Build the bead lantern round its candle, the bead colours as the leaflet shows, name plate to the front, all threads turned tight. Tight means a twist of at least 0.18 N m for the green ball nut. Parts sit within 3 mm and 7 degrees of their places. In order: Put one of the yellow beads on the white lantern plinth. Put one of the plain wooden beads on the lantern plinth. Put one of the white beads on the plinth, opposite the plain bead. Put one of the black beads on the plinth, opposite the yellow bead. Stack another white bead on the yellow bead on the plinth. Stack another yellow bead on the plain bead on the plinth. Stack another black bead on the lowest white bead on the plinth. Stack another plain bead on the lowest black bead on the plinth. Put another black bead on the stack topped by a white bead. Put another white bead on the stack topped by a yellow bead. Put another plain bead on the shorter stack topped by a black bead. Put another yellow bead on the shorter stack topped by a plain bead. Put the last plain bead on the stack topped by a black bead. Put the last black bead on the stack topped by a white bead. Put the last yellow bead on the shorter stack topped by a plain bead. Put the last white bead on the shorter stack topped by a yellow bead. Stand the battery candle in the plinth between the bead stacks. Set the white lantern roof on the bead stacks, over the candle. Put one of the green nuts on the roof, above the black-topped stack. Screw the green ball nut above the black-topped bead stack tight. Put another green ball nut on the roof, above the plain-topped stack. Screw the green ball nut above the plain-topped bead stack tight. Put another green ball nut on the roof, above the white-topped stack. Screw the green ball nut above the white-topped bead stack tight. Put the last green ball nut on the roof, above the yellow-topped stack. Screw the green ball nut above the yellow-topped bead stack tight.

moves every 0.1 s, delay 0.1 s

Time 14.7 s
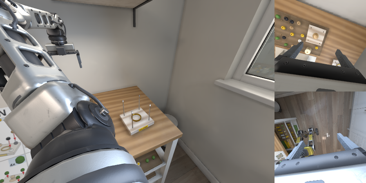C530 R599508180500600500547500412110e549480135 L403542387493599512588500547110e427493312 E562530

B510500464
B509500470
R500500500 L499500500 B508500475
L499500500 B506500480
B504500486
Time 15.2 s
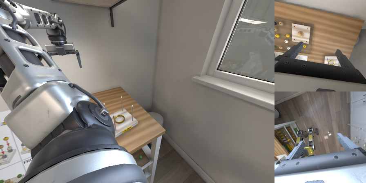C530 R599508180500600500547500412110e549480136 L403542387493599512588500547110e425493311 E562530

R500500501 L498500499 B503500492
R500500501 L499500499 B500500497
B494500500
B483500503
B471500505
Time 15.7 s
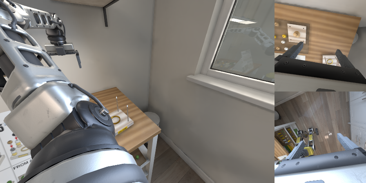C530 R599508181499600499547500412110e549480136 L402542387493599512588500547110e424493311 E562530

B460499507
B451499509
B444500510
B439500511
B437499511
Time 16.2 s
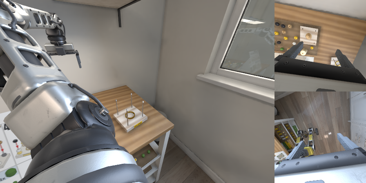C530 R599508181499600500547500412110e549480136 L402542387493599512588500547110e424493311 E562530

B438499511
B440499511
B445500510
B452500509
B461500507
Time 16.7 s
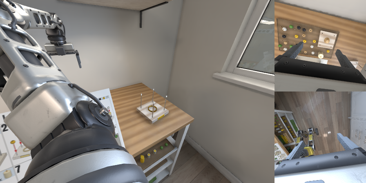C530 R599508181500600500547500412110e548480135 L402542387494599513588500547110e422494310 E562530

B471499506
B482500503
hold
hold
hold
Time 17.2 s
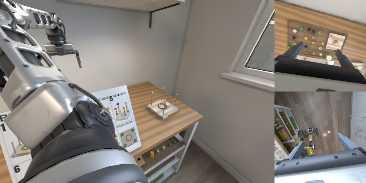C530 R599508180500600500547500412110e550480136 L402542387494599513588500547110e425494311 E562530

hold
hold
hold
hold
L500502500500499500460
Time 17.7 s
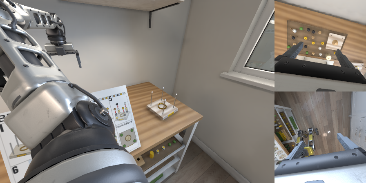C530 R599508181500600500547500412110e549480136 L402542387494599512588500547110e424493311 E562530

L500506501501497500460
L501515503501492501460
L502525505502487502472
L504536505504483503500
L507543502505479504500
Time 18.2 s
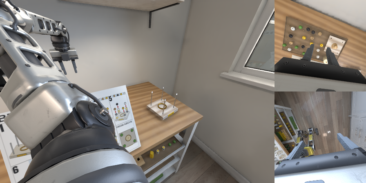C530 R599508181500600500547500412110e549480136 L403551389489598514580500560042e424494311 E562530

L511545499505476505500
L514544495505475506500
L517542491505476507500
L519538489505478508500
L518533488504481507500
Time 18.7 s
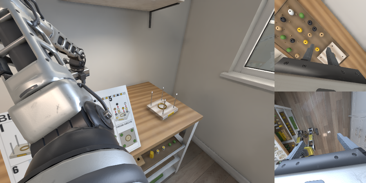C530 R599508181500600500547500412110e549480136 L410575386472595514546500589042e431489314 E562530

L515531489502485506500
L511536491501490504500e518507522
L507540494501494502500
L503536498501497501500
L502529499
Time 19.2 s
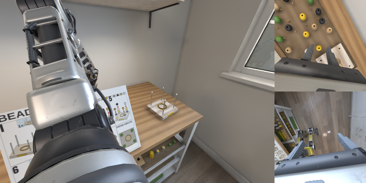C530 R599508181500600500547500412110e549480136 L417595381461591511526500596042e444490326 E562530

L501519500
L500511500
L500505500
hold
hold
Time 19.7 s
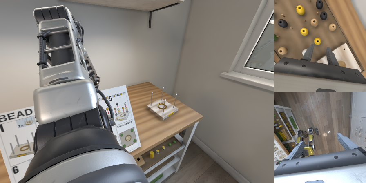C530 R599508181500600500547500412110e549480136 L417603381461591511526500597042e446495332 E562530

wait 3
L498499500
L494497500500501500500
L489493498500504500500
L485491496500505500500
L488492496500504500500
L492495498
